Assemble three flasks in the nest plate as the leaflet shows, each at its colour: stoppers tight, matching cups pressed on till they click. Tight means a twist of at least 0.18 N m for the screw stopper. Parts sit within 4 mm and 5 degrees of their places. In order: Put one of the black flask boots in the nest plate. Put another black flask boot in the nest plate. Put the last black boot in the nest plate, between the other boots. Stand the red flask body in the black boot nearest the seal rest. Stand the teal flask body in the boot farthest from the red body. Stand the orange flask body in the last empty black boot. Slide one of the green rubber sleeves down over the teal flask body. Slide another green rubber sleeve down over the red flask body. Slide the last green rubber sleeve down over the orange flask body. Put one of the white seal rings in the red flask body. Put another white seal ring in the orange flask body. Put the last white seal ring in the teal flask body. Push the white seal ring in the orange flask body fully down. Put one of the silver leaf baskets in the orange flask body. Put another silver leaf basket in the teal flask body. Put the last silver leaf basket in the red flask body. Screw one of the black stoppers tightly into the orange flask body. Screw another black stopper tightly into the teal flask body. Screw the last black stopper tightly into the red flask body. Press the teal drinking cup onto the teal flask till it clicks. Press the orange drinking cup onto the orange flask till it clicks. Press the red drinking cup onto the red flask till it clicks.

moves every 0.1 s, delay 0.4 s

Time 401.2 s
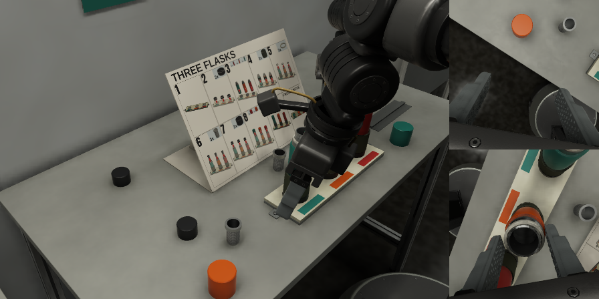C535 R564625467498598480401500514044e566537539 L525605375476596511543500590074e566529313

R500500500
hold
hold
R500500500502500500500
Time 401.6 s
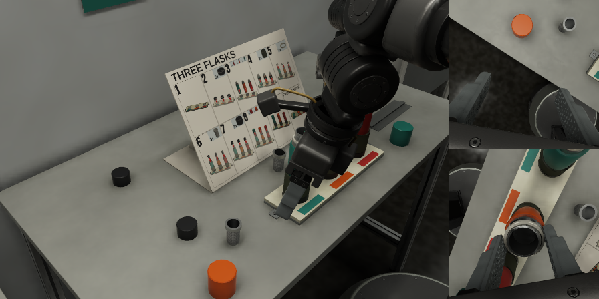C535 R564625467498598480401500514043e566537539 L525605375476596511543500590074e566529313

R500500500505500500500
R500500500507500499500
R500500500509500499500
R500500500509500499500
R500500500509500499500
R500499500507500499500
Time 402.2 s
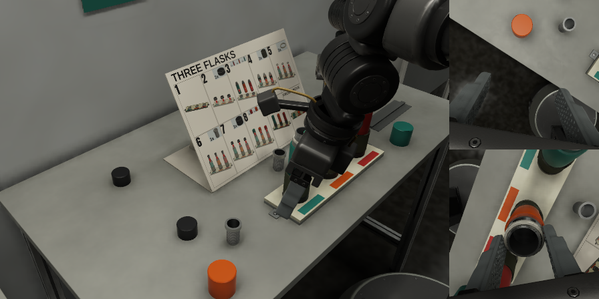C535 R564625467498599487401500514043e565535534 L525605375476596511543500590074e566529313

R500500500506500499500
R500502501
R501505500
R500506501
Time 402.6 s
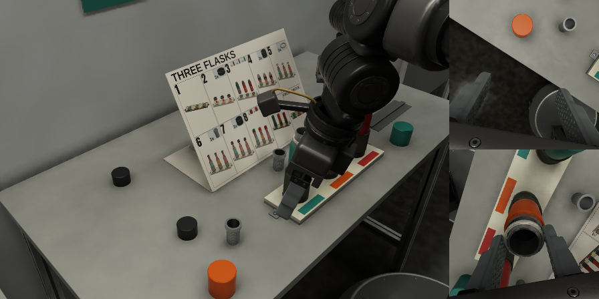C535 R564625467500600497401500514043e564532525 L525605375476596511543500590074e566529313

R500506500
R500503500
hold
hold
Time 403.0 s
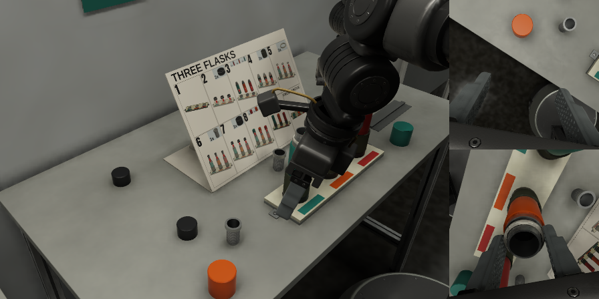C535 R564626467500600500401500513043e563533523 L525605375476596511543500590074e566529313

hold
R500500501500500500511
hold
hold
hold
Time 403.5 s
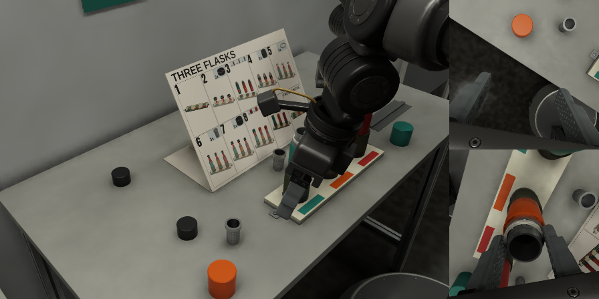C535 R564627467500600500401500513043e563533523 L525605375476596511543500590074e566529312

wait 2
R499483500
R495467501
R481462505
R465472510500499500500
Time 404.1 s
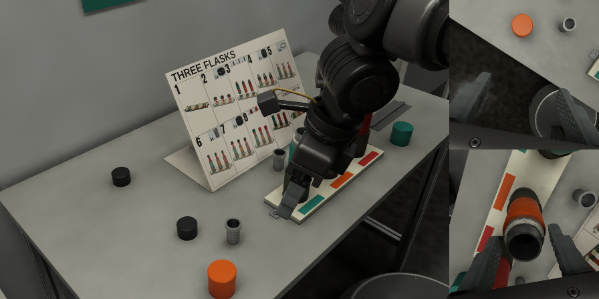C535 R564627467500600500401500513054e563533523 L525605375476596511543500590074e566529312

R454495513500498500500
R452520513e495513499
R461543510501499500500
R473554507
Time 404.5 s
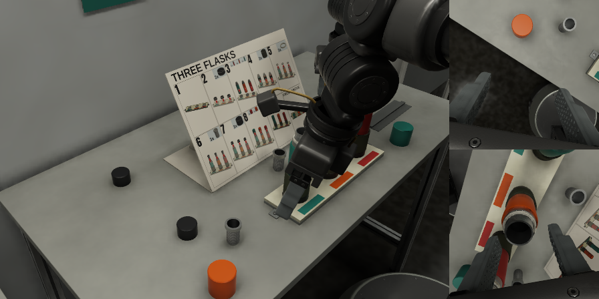C535 R559616468500600500401500513054e566525526 L526605375476596512543500590074e566529312

R482559505500499501500
R485559505
R487553504500499501500
R490544503
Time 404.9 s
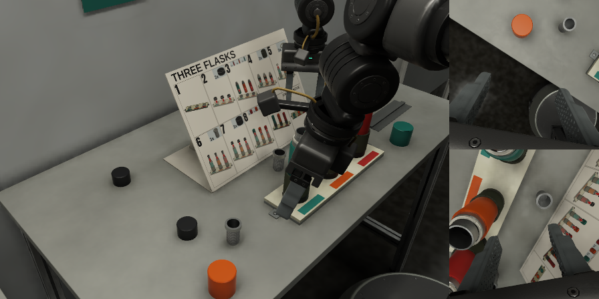C535 R542625473501600500401501512054e563534525 L525605375476596511543500590074e566529313

R494525501
R498510500
hold
hold
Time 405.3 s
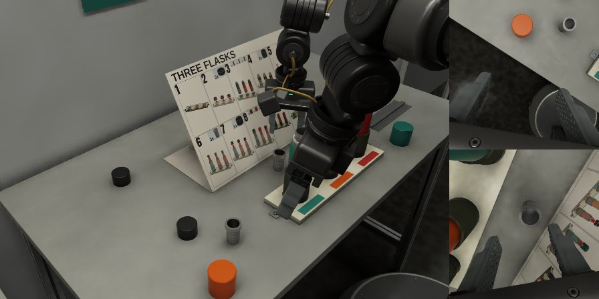C535 R536647475501600500401501510054e560549522 L525605375476596511543500590074e566529312

hold
R501510500
R501519500499499500500
R501522500
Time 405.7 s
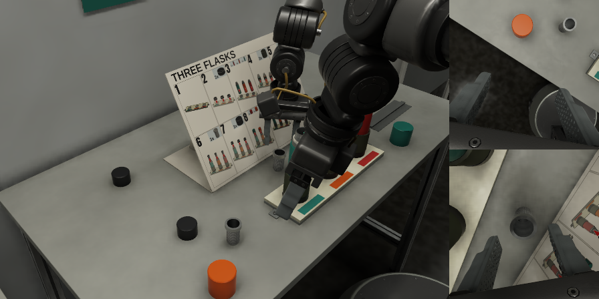C535 R535651475500600500401500510054e559551522 L525605375476596511543500590074e566529312

R499516501
R500510500
hold
hold
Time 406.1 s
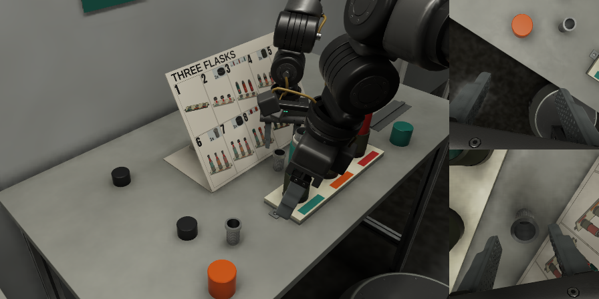C535 R536656475500600500400500510054e559555522 L525605375476596512543500590074e566529312

R500499500500500500476
hold
R500500501
hold
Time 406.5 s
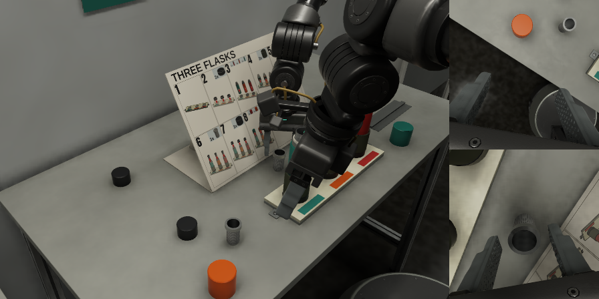C535 R535659475500600500400500509054e559557522 L525605375476596511543500590074e566529312

hold
hold
hold
R501500500500500500495
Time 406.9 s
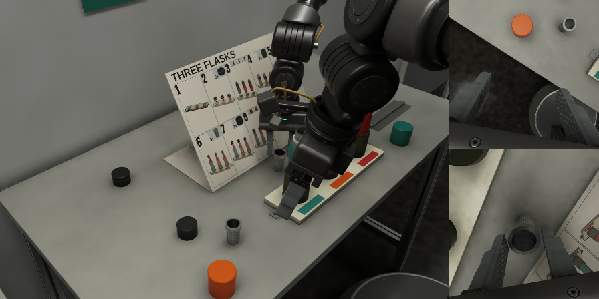C535 R535659475500600499400500509033e559557522 L525605375476596511543500590074e566529312

hold
R500500500
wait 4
R502486500
R505471499
R508456498
R512451496
R515448495
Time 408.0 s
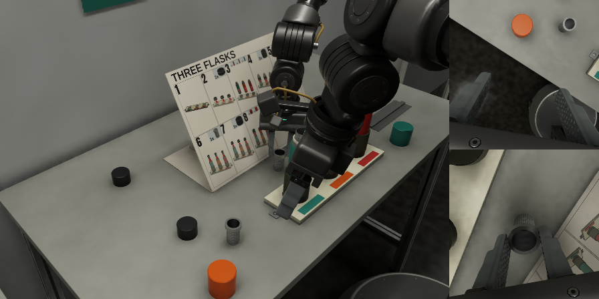C535 R536658475500600500400500509033e559556522 L525605375476596511543500590074e566529312

R517448496
R518448496e510460502
R517448495e512459502
R518448495
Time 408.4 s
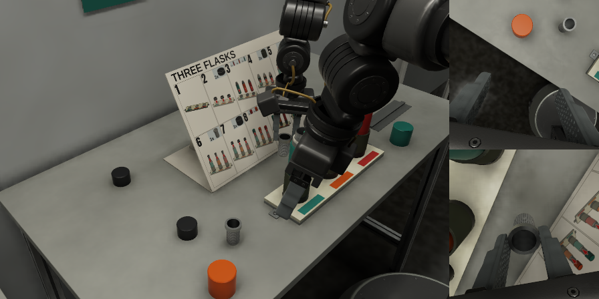C535 R539642474499600499400500509033e561543525 L525605375476596511543500590074e566529312

R520450495
R528457493
R535467491e516465496
R537482490e513472493
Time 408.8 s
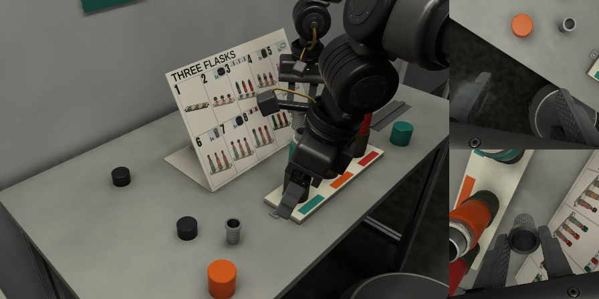C535 R546621472499600499400499509033e566527526 L525605375476596511543500590074e566529313

R533494491e507484493
R521501494
hold
R500501500
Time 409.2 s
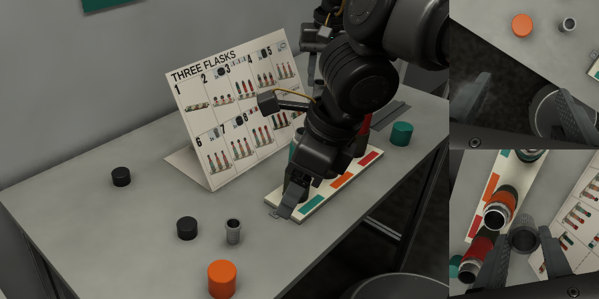C535 R559605469499600500400499509033e572514526 L525605375476596511543500590074e566529313

hold
hold
R501506499
R500513499499500500500
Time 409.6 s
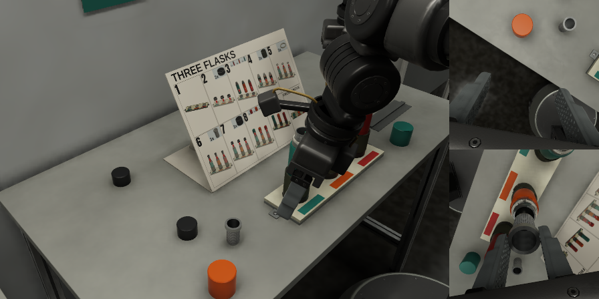C535 R564605467500600500400500509033e572513525 L525605375476596511543500590074e566529312

R499514500
R499511501
R500508501
R501507500
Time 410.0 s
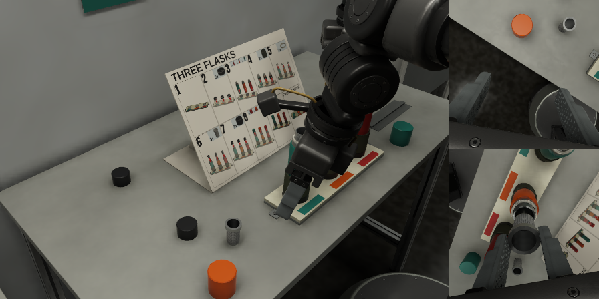C535 R564607467500600499400500509033e571515524 L526605375476596512543500590074e566529312

R501504500
R500502500
hold
hold
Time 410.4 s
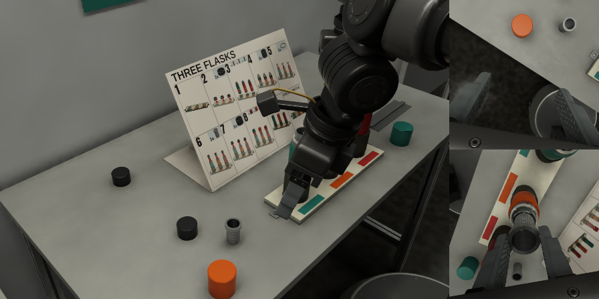C535 R564611467500600499400500509033e569518525 L525605375476596511543500590074e566529312

hold
R501511500
R500521500
R500526500
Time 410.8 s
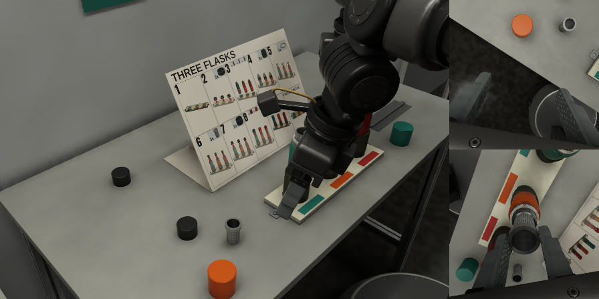C535 R564612467500600499400500509033e569518525 L525605375476596511543500590074e566529312

R499521500
R501513500
hold
R501500500
